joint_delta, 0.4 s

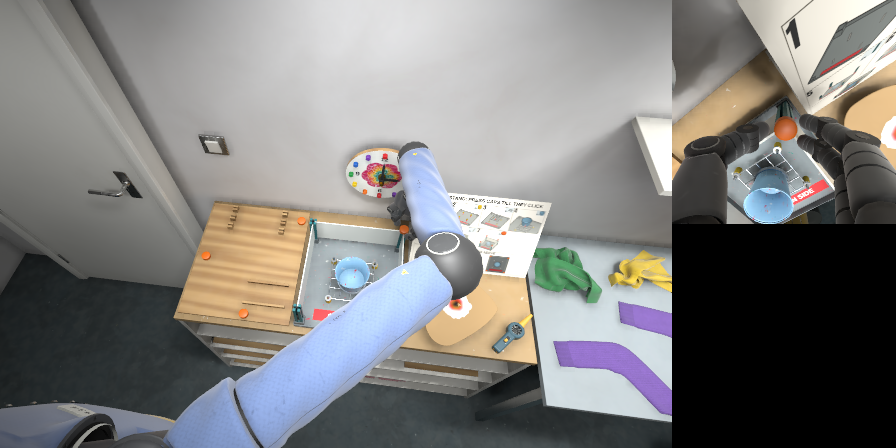R joints 97 51 -123 66 -66 15 -123, 850 -648 163, -1 0 -100, -64 -77 1, 37, tips 0 -31 177, 15 29 178, -15 29 179. Torso joints 858. Base. Camera 131 -499 1312, 52 6 -85, 11 -99 0

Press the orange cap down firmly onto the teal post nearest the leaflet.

R516512500511487499494499t500500500i500500500m500500500 B500500500
